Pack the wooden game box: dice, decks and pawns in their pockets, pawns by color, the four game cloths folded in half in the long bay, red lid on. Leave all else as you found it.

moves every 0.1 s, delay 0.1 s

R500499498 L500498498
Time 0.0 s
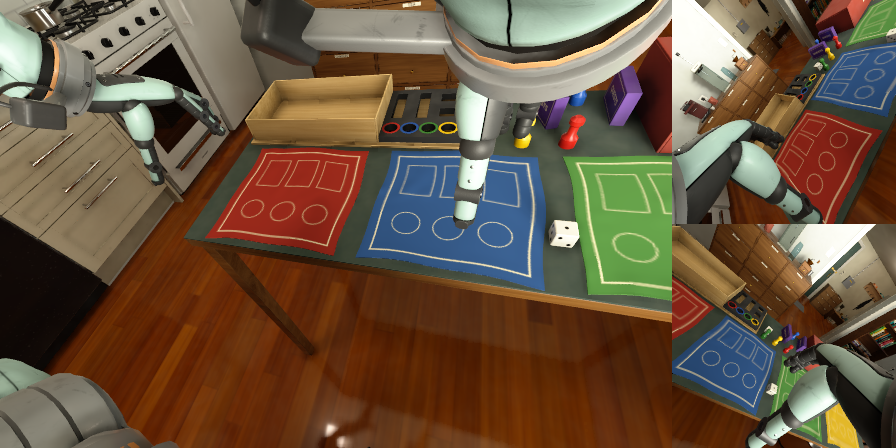C550 R520543292500600500555500584081t513490603i518589604m503590605e572492235 L443553327500600500445500416081t513510603i518411604m503410605e374546279 E535534

R502500499t500506501i500494501m500494500
R505501501500499500500t500511501i500489501m500488500
R509505503500498500500t500511501i500488501m500488500
R514509506500497500500t500512500i500489500m500488500
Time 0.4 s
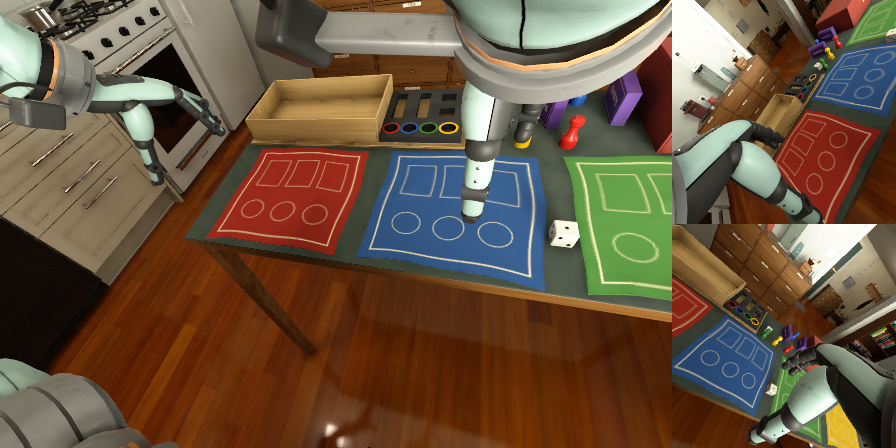C550 R521544293500600500554500584071t513497605i518580606m503581605e573493235 L443552327500600500445500416081t513510603i518411604m503410605e374546279 E535534

R520512508501496500500t500511500i500489500m500488500
R523515510501496500500t500505500i500498500m500498500
R524516511500495500500t501519498i500489499m500493499
R524516511500495500500t500503500i500497500m500497500
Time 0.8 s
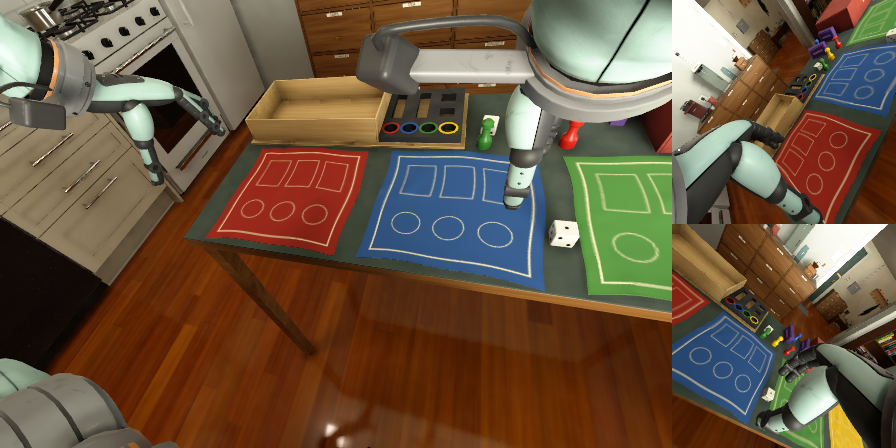C550 R530550297500600500549500587050t513508605i518571606m503571605e580497235 L443552327500600500445500416081t513510603i518411604m503410605e374546278 E535534

R525516511500495500500t501513498i500490499m500493499
R525516511501495500500t500495500i500502500m500499500
R524516511501495500500m500501500
R524517510500495500500t499493501
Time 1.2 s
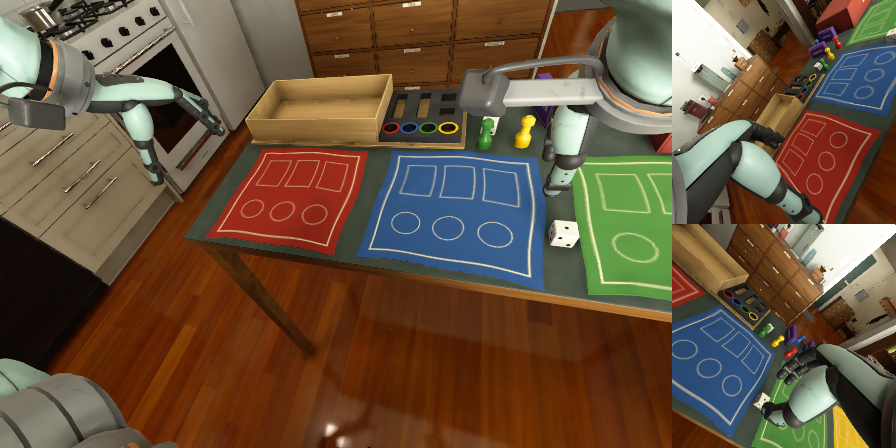C550 R541558303500600500542500591036t513516604i518564605m503566605e588504235 L443552327500600500445500416081t513510603i518411604m503410605e374546278 E535534

R525517511500495500500
R525516511501496500500
R523517510501495500500
R522520509500494500500
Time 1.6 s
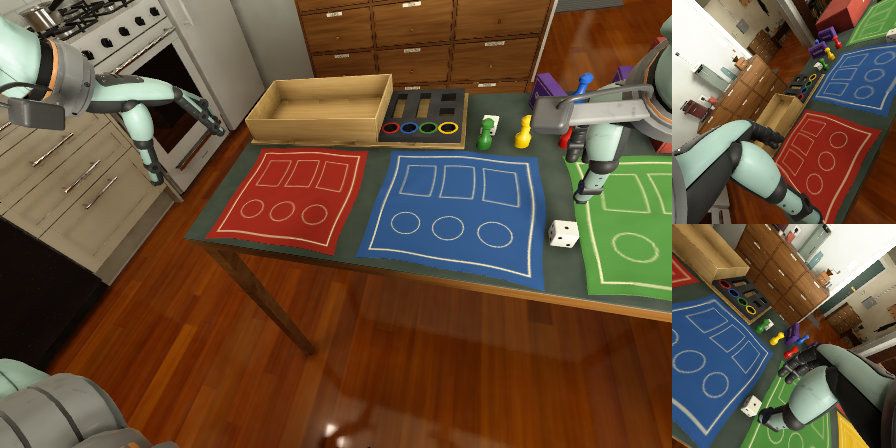C550 R551566308500600500535500594044t513511605i518567605m503568605e595511233 L443552327500600500445500416081t513510603i518411604m503410605e374546278 E535534

R518523508500496500500
R513526506
R507526502
R503524500
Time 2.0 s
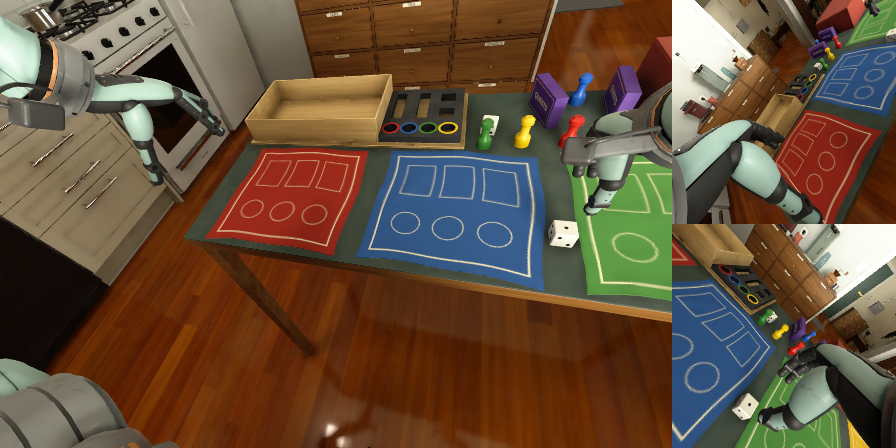C550 R558577312500600500530500595044t513511605i518567605m503568605e600519233 L443552327500600500445500416081t513510603i518411604m503410605e374546278 E535534

R501518499
R500512498
R500506498
hold
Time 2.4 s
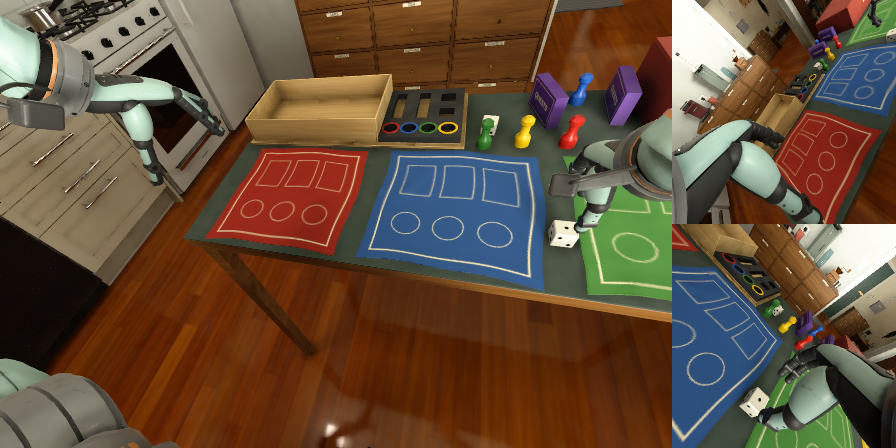C550 R558585312500600500531500595044t513511605i518567605m503568605e601524235 L443552327500600500445500416081t513510603i518411604m503410605e374547278 E535534

hold
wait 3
R500497498
hold
R501497498
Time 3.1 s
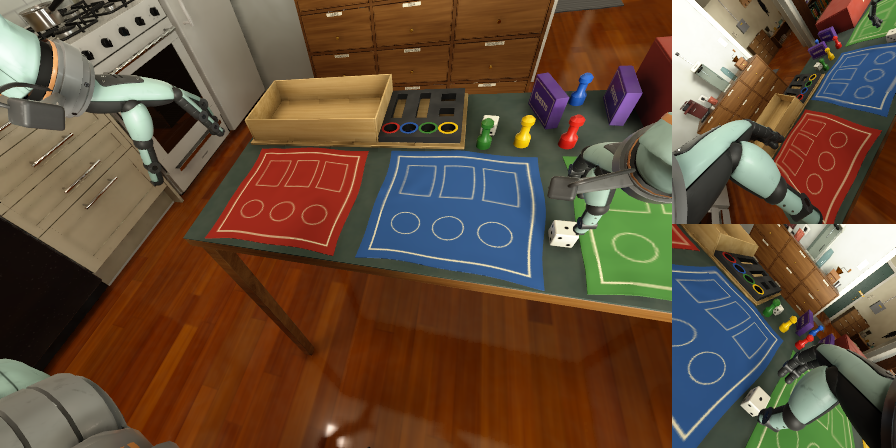C550 R558585312500600500531500595044t513511605i518567605m503568605e601524235 L443552327500600500445500416081t513510603i518411604m503410605e374546278 E535534

hold
hold
R500501499t500504500i500497500m500497500
R500503499t500506499m500499500
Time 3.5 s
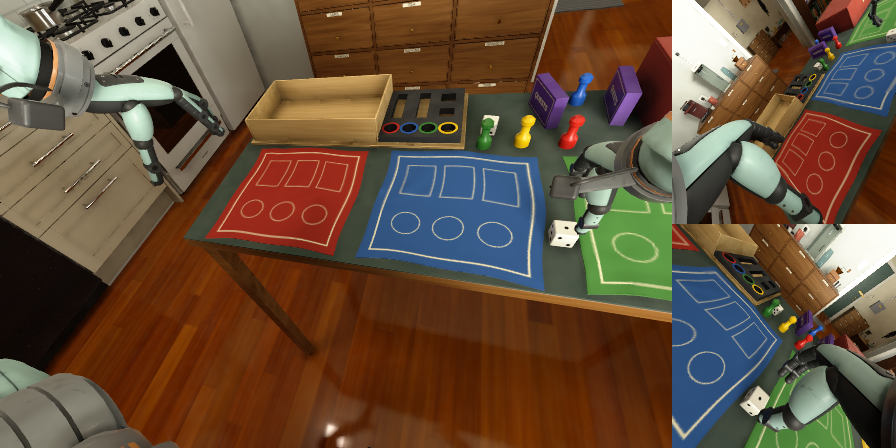C550 R559585312500600500531500595044t513511605i518567605m503568605e601524235 L443552327500600500445500416081t513510603i518411604m503410605e374547278 E535534

R500506499t501515498i500491499m500496500
R500510499t500502500i500499500m500499500
R500513499t500497500m500498500
R500514500
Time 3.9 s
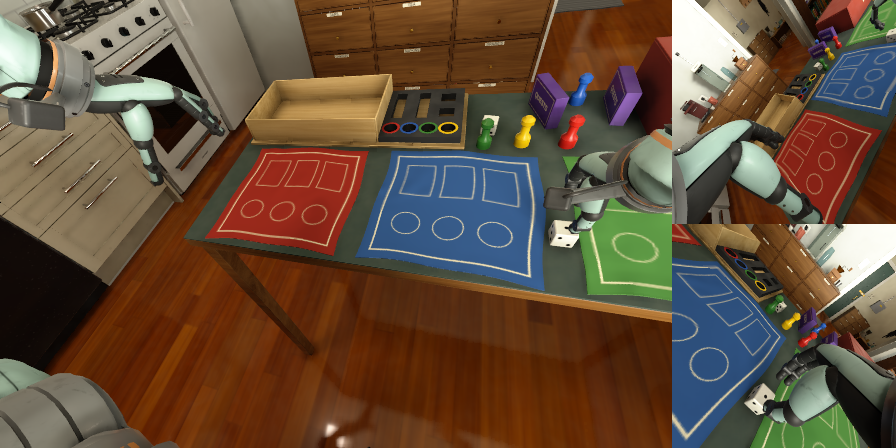C550 R559589312500600500531500595031t513520604i518562605m503565605e601526235 L443552327500600500445500416081t513510603i518411604m503410605e374547278 E535534

R500513500
R501511499501499500500
R501507498
R500504498500500500500
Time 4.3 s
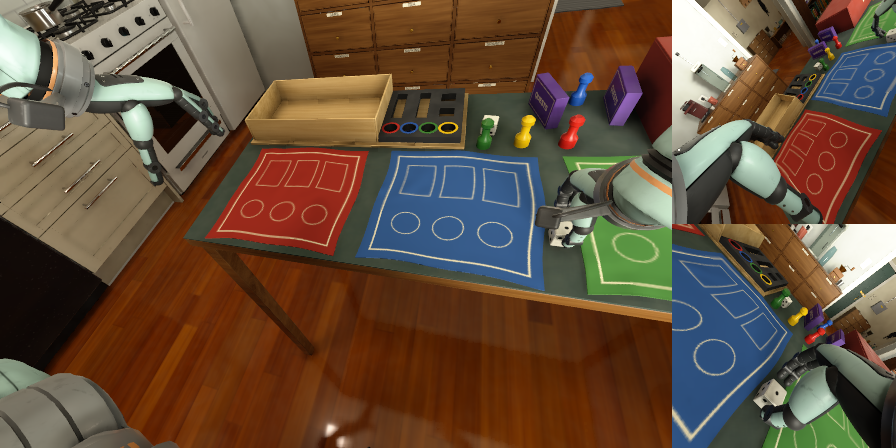C550 R559595312500600500530500595037t513515604i518564605m504564605e601529236 L443552327500600500445500416081t513510603i518411604m503410605e374546278 E535534

R500501499
hold
hold
Rt500502500i500497500m500498500
Rt500504500i500495500m500496500
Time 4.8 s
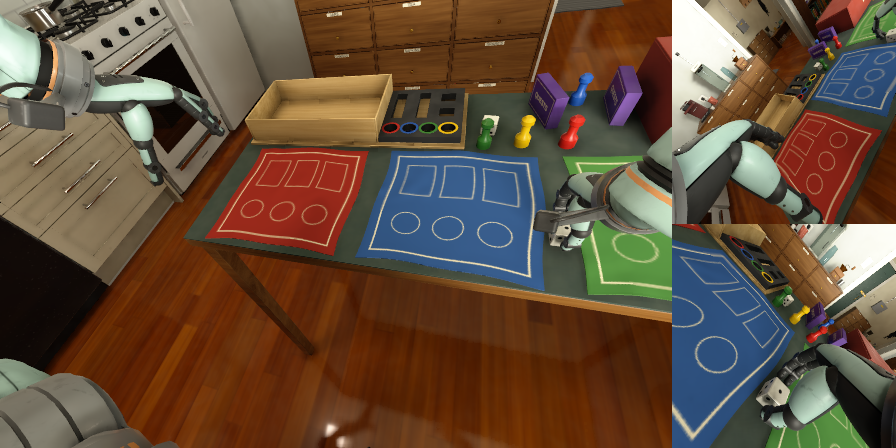C550 R559596312500600500530500595037t513515604i518564605m504564605e601530237 L443552327500600500445500416081t513510603i518411604m503410605e374546278 E535534

Ri500495500m500496500
Rt500504500i500495500m500496500
Ri500495500m500496500
Rt500503500i500495500m500496500
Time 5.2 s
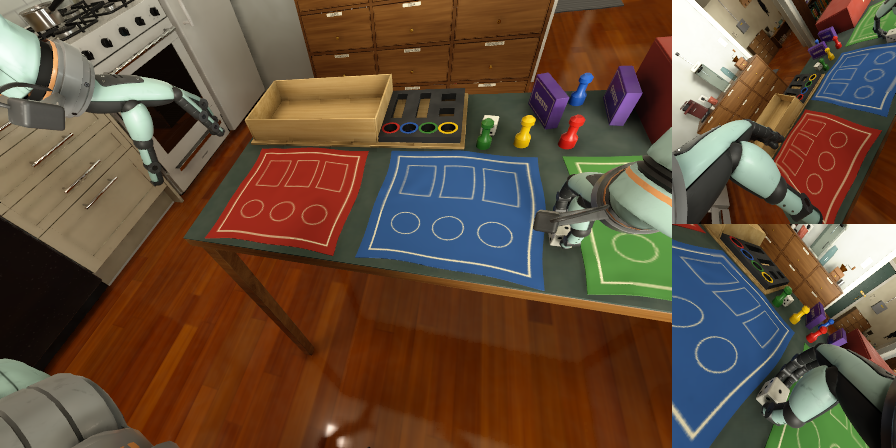C550 R559596312500600500530500595027t513519604i518558605m504559605e601530237 L443552327500600500445500416081t513510603i518411604m503410605e374546278 E535534

Rt500503500i500495500m500496500
Rt500499500i500500499m500496500
Ri500499499m500501500
Rt500505499i500496499m500500499
Rt501512498i500492499m500498499
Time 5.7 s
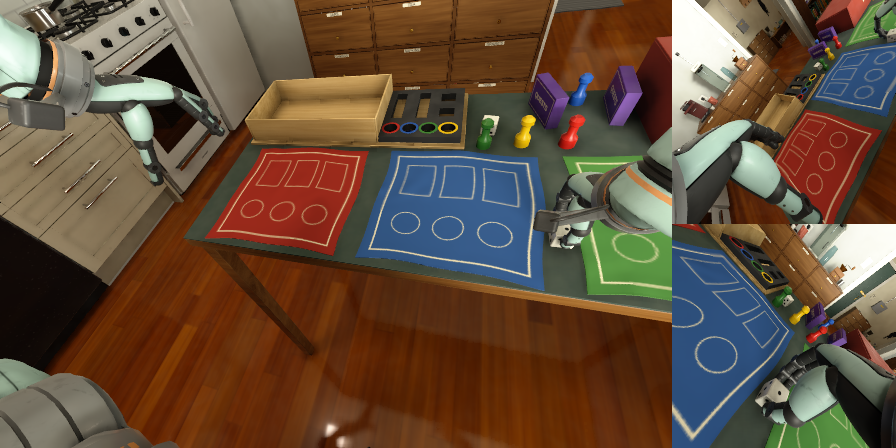C550 R559596312500600500530500595025t513518604i518555605m504555605e601530237 L443552327500600500445500416081t513510603i518411604m503410605e374546278 E535534

Rt501515497i499491498m500496499
hold
Ri499490497m500495499
hold
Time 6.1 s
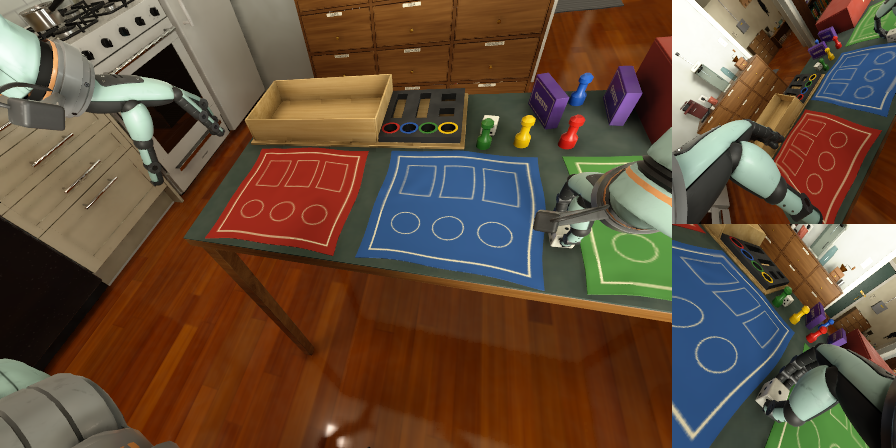C550 R559596312500600500530500595022t513521604i517554605m503556605e601530237 L443552327500600500445500416081t513510603i518411604m503410605e374547278 E535534

Rm500496499
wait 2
R500496499
R500492499
R500485499
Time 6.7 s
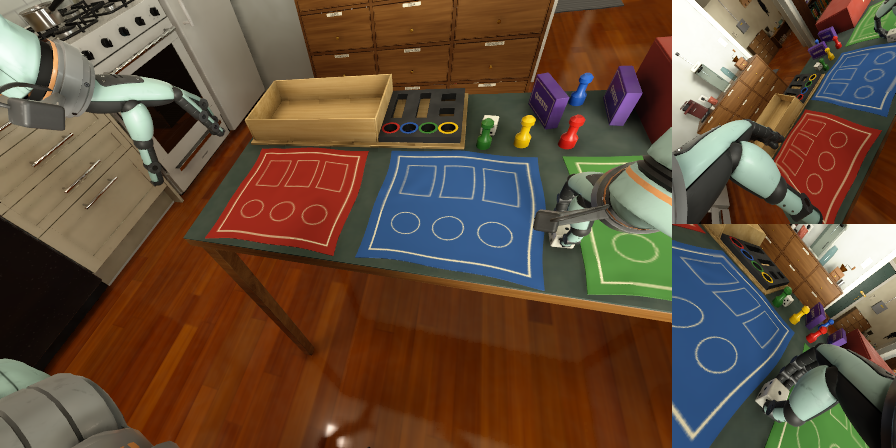C550 R559595312500600500530500595021t513520604i517554605m503555605e601530237 L443552327500600500445500416081t513510603i518411604m503410605e374546278 E535534

R500479498
R499474499500501500500
R498472500500502500500
R497471501500503500500
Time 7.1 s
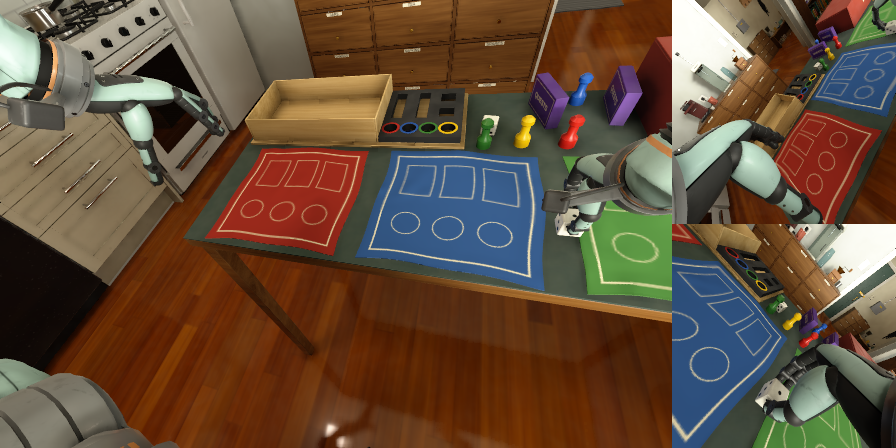C550 R558587312500600500531500595021t513520604i517554605m503555605e601525236 L443552327500600500445500416081t513510603i518411604m503410605e374546278 E535534

R497471502500504500500
R497474502500503500500
R497478502500503500500
R498484501
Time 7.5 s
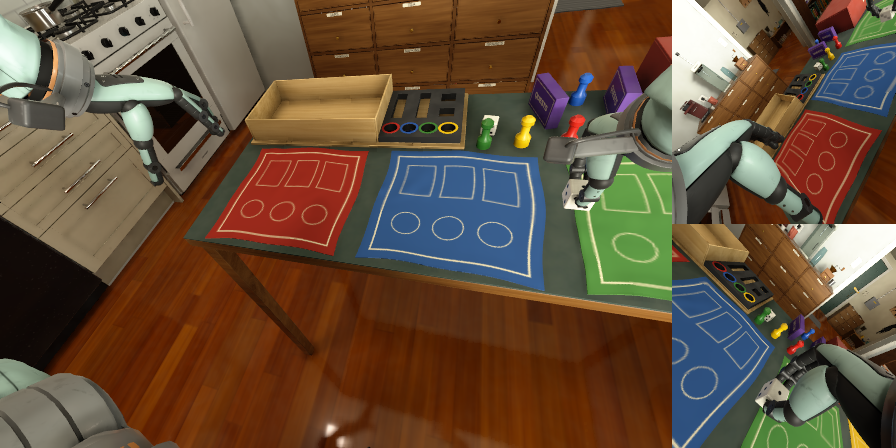C550 R557576313500600500535500594021t513520604i517554605m503555605e598519235 L443552327500600500445500416081t513510603i518411604m503410605e374546278 E535534

R499489500500501500500
hold
hold
hold
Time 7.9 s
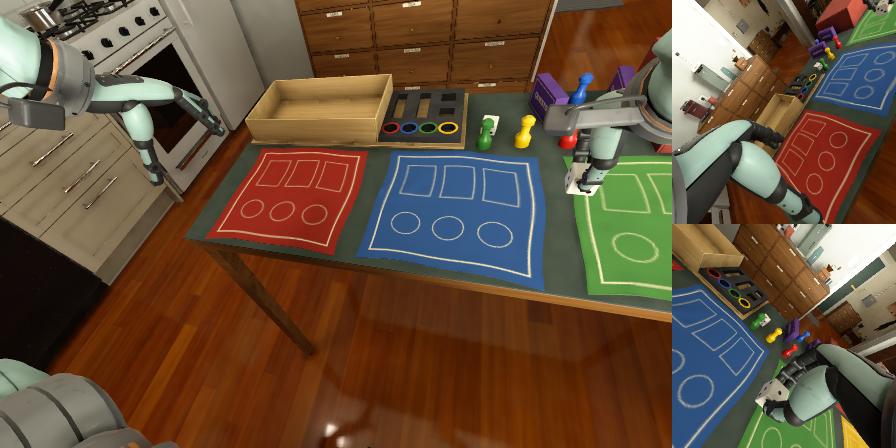C550 R556571314500600500537500593021t513520604i517554605m503555605e596516235 L443552327500600500445500416081t513510603i518411604m503410605e374546278 E535534

hold
R500498498 B501500501
B507502506
B518505515
L501500502 B531508525
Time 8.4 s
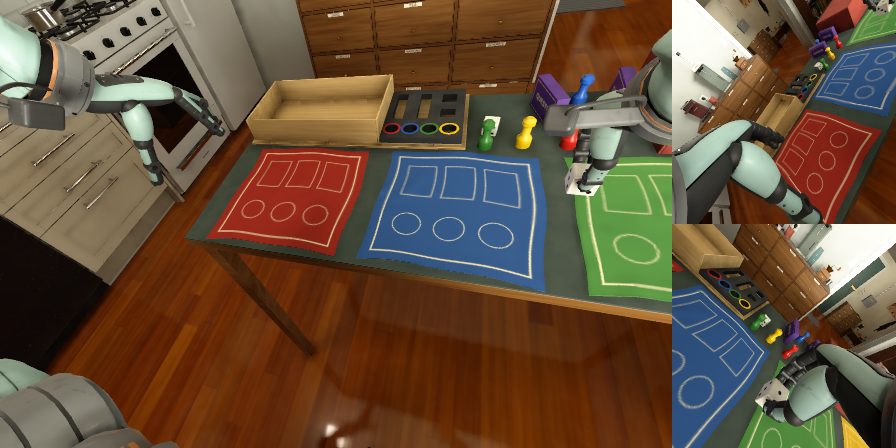C550 R556571314500600500537500593021t513520604i517554605m503555605e596516236 L443552327500600500445500416081t513510603i518411604m503410605e374547279 E535534

B542512534
B550515541
B554516546
B556516547
